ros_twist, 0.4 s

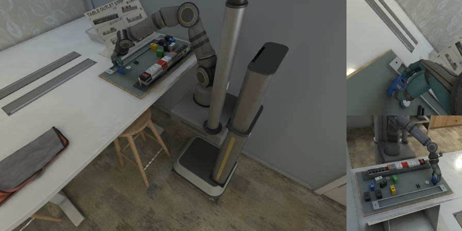R 554 153 1053, 0 0 -100, 100 0 0, 43, tips 13 11 104, 18 66 105, 3 66 105. Base. Camera -225 619 1607, 42 -48 -77, -80 -60 -6

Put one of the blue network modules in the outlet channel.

twist: {linear: {x: 0.002, y: 0.001, z: 0.022}, angular: {x: 0.00, y: 0.00, z: 0.00}}
gripper: {position: 0.025}
thumb: {thumb_x: 0.003, thumb_y: 0.049, thumb_z: -0.008}
index: {index_x: 0.000, index_y: -0.031, index_z: -0.005}
middle: {middle_x: 0.000, middle_y: -0.014, middle_z: -0.003}
cmd_vel: {linear: {x: 0.000, y: 0.000}, angular: {z: 0.000}}
